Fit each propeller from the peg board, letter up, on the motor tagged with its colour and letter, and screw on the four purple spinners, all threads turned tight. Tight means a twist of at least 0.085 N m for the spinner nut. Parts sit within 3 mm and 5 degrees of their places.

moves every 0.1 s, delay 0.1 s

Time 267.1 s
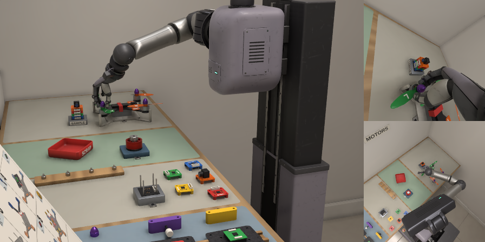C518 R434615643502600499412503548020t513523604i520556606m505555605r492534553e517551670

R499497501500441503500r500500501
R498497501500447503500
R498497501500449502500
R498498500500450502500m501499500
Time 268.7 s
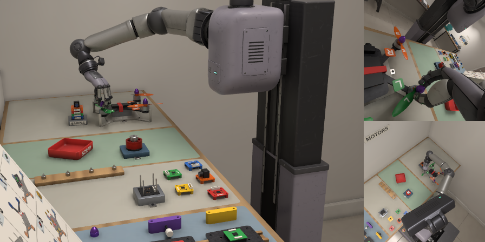C518 R433615643499600500575501434020t513523604i520556605m505556605r492534555e483547658

R501499500500496500500
hold
hold
hold
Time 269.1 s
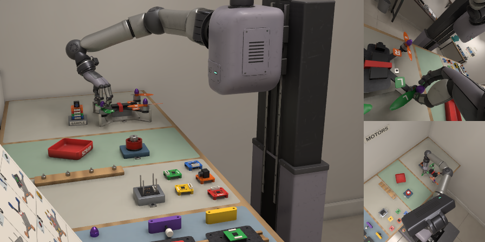C518 R433614644500600500582500442020t513523604i520556605m505556605r492534555e481547657

hold
Rm500499500
R501499499t500505500i500496500m500495500
R501499498500501500500
R501499498500504500500i500496500
R501499499500511500500t500503499i499500500m500499499
R501499499500531500500t501507497i499499499m500497498r500500498
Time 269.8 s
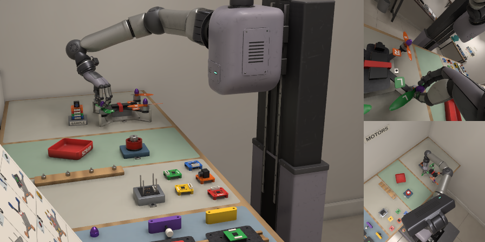C518 R433614643500600500581500441014t513526605i520552605m505552606r492534555e482547657

R501499499500553500500t501510497i499498499m500496498
R502499499500570500500t501509497r500500498
R502499499500578500500t501510498i499496499m500496499r500500498
R502499499499581500500r500500498e567509527
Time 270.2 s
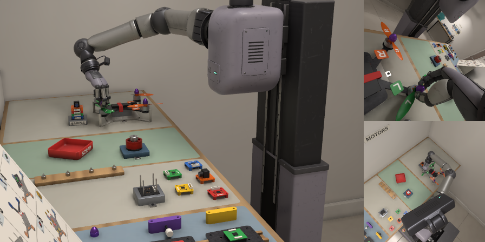C518 R433615643500600501547501412012t512527604i520552605m505551605r492534553e489547662

R501499499499581500500t502510497r500500498
R501499499499579500500i500496499r500500498
R501499499499575501500m500496498r500500498
R501498499499568501500
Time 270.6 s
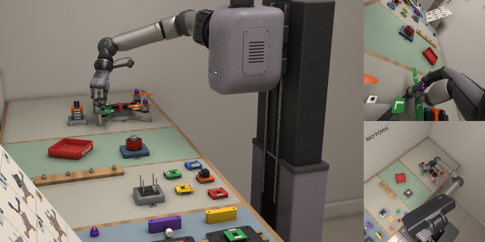C518 R434615644501600501464502407011t511528604i519551605m505551605r492534551e510550669

R501498499499561502500t503509497m500495498r500501498
R501499498500555501500
R501499498500552501500
R501499497500552501500
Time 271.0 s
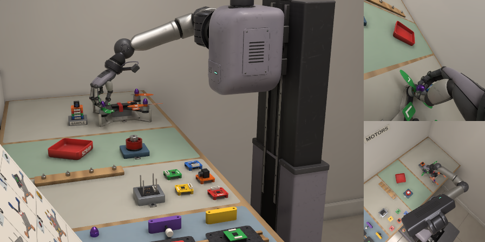C518 R434615644501600501412502453011t512529604i520552605m505552605r492535548e522547670

R500499498500554502500t502508498r500501499
R500499498500560502500e499539497
R500499498501568502500
R499499498501577501500
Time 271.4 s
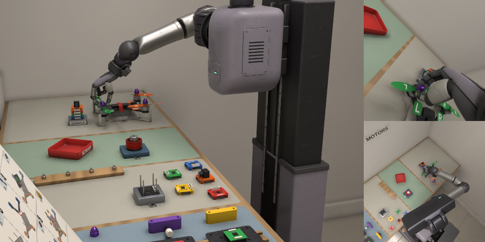C518 R434615643502600500400502507011t512529604i520552605m505552605r492536547e523548670

R499498498502583501500
R499498499503583501500
R499498500503583501500
R500498500504569500500
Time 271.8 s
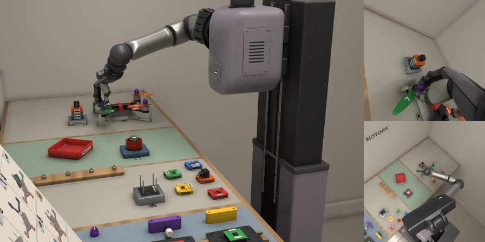C518 R434615643501600497439503579011t512529604i520553605m505552605r492536547e509553668

R500498500504546500500
hold
Rt503507498m500496499
hold
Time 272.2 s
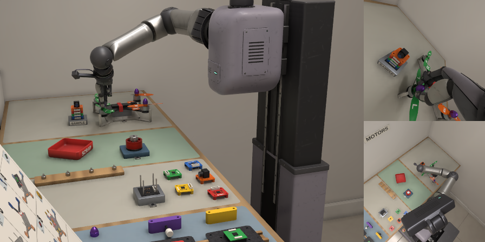C518 R434615643500600500494500600011t512528604i520552605m505551605r492536547e492547663

Rt502506498i499497499m500497499
R500499499500500500500
Rt501503499i500499499m500499499
Rt500501500i501500500m499500500
R500499499500496500500t500499500i500501500m500501500
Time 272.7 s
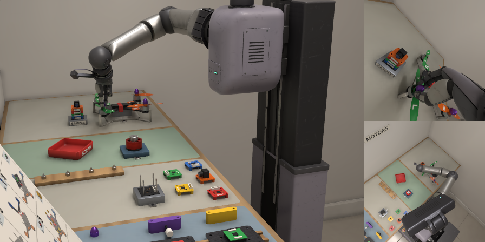C518 R434615643500600500496500600013t513527604i520552605m505551605r492536547e492547663

R500499499500491500500t500497500i500503500m500503500
R501499500500476500500
R501499500500455500500i500501500
R501500499500437500500m500502500r500499502
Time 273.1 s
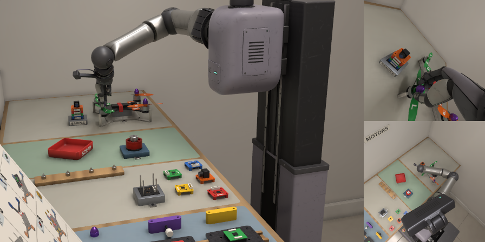C518 R433615643500600500482500598018t513524604i520555605m505554605r492536547e494548664

R501499499500426500500r500499504
R502498499500422501500t500499500i500501500r500499504
R502498500501421501500r500499505
R501498500501424502500r500499504e549499503
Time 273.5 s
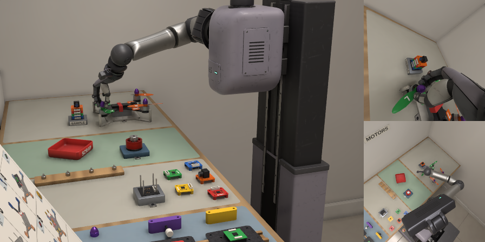C518 R434615643502600498418503558019t513524604i520555605m505555605r492535551e513556669

R500498501501431503500
R499497501500438503500r500500502
R498497501500442503500r500500501
R498497500500444502500m501499500
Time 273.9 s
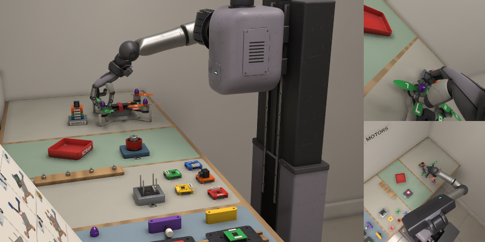C518 R434615643502600500401502487020t513523604i520556605m505556605r492534555e526555669

R498498500500444502500
R498498499499439501500
R499498498499431501500
R499498497498424501500
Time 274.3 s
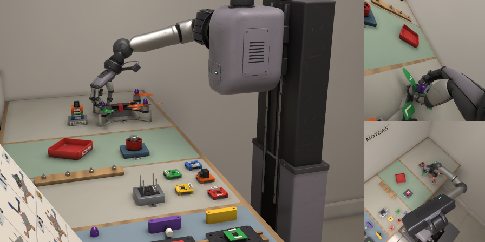C518 R434615644502600501427502432020t513523604i520556605m506556605r492534555e521553670

R499497497498420501500i500500501m499500500
R499497498498419501500
R499496498498419501500
R499497498499419501500
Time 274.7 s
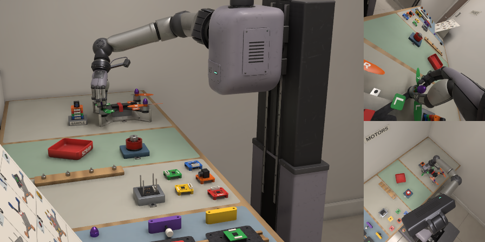C518 R434615644501600501503501400020t513523604i520556606m505556605r492534555e503551667

R499497498499419500500
R500498498499434500500
R500498499499458499500
hold
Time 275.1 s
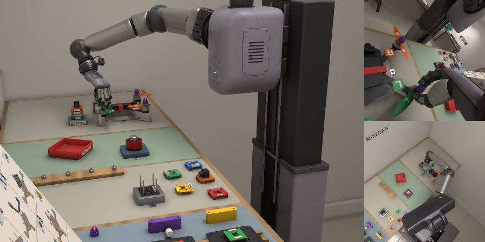C518 R433615643500600500575500433020t513523604i520556606m505556605r492534555e484545658

hold
hold
R501499499501499500500
hold
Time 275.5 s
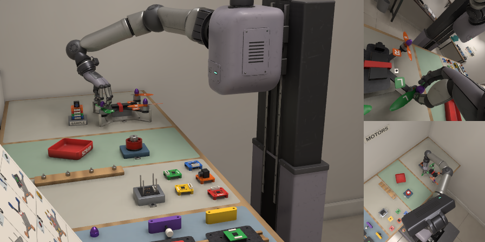C518 R433615644500600500581500442020t513523604i520556606m505556605r492534555e481545656

hold
Ri500498500m500499500
Rt500504501i500495500m500495500
R500499499500501501500
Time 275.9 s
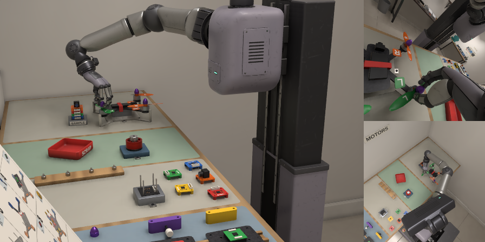C518 R434615643500600500582500442019t513523604i520555606m505555605r492534555e481545656

R500499499500504501500t500504500
R500499499500511500500t500504499i499496499m500498499
R501499499500531500500t500503499i499499499
R501500499500553500500
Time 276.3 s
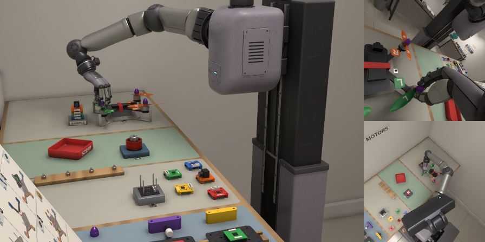C518 R433615643500600500578500437013t513526605i520551606m505552605r492534555e481545657

R501499500500569500500m501499500
R501499499499578500500t500504499m501498500
R501499499499581500500t501505499i500498500
R501499499499581500500t501508498i500496499m499495498r500500499e575523521
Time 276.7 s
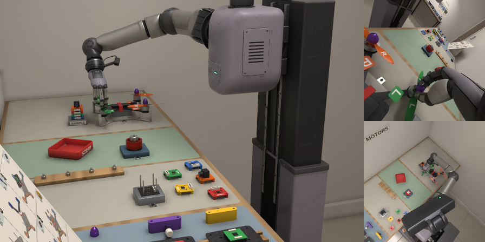C518 R434615644500600501517501401013t512527605i520552605m506552606r492534555e494548664

R501499499499580501500t502512496i499494498m499493496r500500497
R501499499499577501500t502510497i499496498m499495497
R500498499499572501500
R500498499499565502500t503510497i499495499m500494498r500500498e536494502
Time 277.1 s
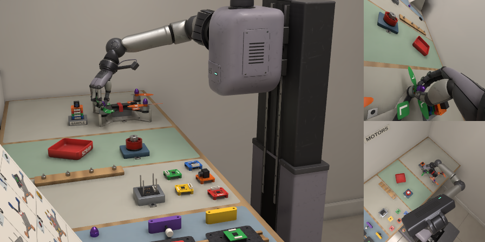C518 R434615643501600501437502423011t512528604i520551605m505552605r492534553e516554669

R500498499499560502500r500500498e528502500
R501498498499559501500t502510497r500500498e520518497
R500498498499560501500r500500498e513534494
R500499498500564501500
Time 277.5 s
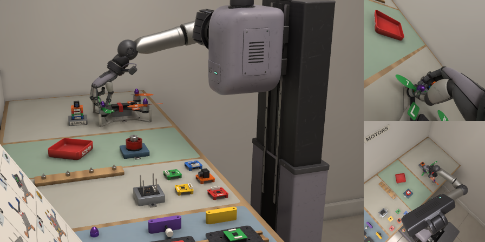C518 R434615643501600500402501478011t512529604i520552606m505552605r492534550e526555669

R499499498501571501500t502509498i499493498m500492497r500501498e480523496
R499499499501577501500
R499499499502581501500t502508498m500494498e440493497
R500499499502582501500t502506498i499496498r500501499
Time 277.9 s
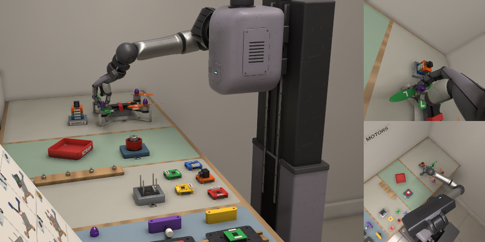C518 R434615643502600498414503551011t512529604i520551606m506553605r492535548e522563668

R500498500503582500500t502504499i499497499m499495498
R501497501504574500500t503503499i499498499m499495498r500501500
R502496502504552499500t502504499i499497499m499492497
Rt501507498i499495499m500489496
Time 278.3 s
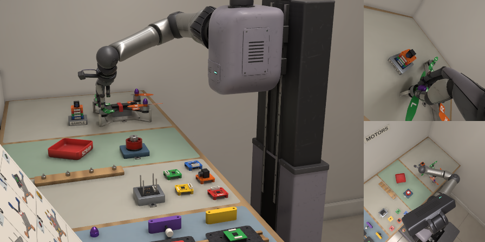C518 R433615643500600497480502598011t514529604i520551605m505554606r492536548e498551665

Rt500508497i499494498m500490496
Rr500500499
hold
Ri499496499
